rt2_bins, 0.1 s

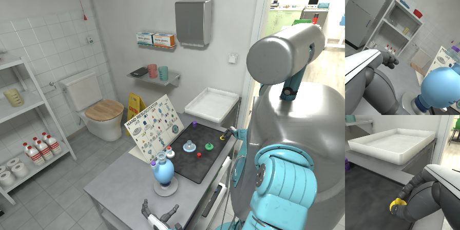R 245 -496 26, 66 0 -75, 0 -100 0, 6, tips 15 32 124, 16 64 125, 6 43 73. L 421 152 123, 19 -97 -17, -98 -19 0, 96, tips 15 25 115, 21 -119 116, 4 -120 117. Base. Camera 147 556 936, 34 -75 -57, -93 -37 -7

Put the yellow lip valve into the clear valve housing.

0 128 128 128 128 128 128 245 128 131 129 128 126 128 128 128 128 128 128 128 128 128 128 0 128 128 128 128 128 128 128 128 128 128 128 128
